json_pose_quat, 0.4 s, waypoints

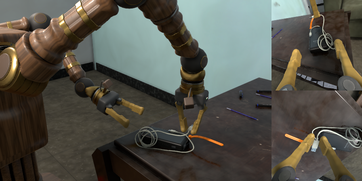R 387 -499 86, -3 0 -100, -15 99 0, 14. L 369 -292 71, 17 -92 -35, -98 -19 0, 88. Camera -302 -867 518, 71 59 -37, 63 -78 -3
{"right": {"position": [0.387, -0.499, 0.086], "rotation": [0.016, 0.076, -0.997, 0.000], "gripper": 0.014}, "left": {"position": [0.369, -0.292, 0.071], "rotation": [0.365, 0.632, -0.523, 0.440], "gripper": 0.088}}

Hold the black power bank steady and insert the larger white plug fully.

{"right": {"position": [0.392, -0.537, 0.081], "rotation": [0.014, 0.389, -0.921, 0.008], "gripper": 0.000}}
